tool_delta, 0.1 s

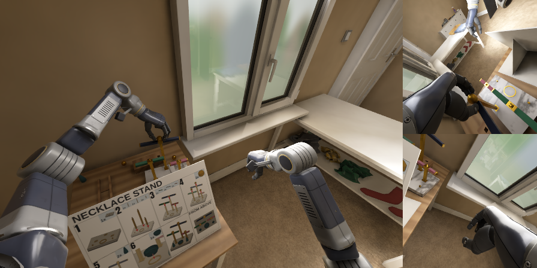R 200 504 371, 0 100 0, -23 0 97, 11, tips 15 29 124, 15 65 125, 6 43 74, -10 40 66, -22 39 60. L -189 448 520, 0 100 0, -100 0 -6, 27, tips 17 -26 124, 24 -68 125, 6 -68 126, -10 -42 56, -22 -42 51. Base. Head 4 39. Camera 1433, 0 64 77, 100 0 0

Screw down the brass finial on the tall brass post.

R500500500500500500500t500500500i500499500m500500500l501500499 L501500500500500458501t498501500i500500500m500499500r500501506l500502504 B500500500
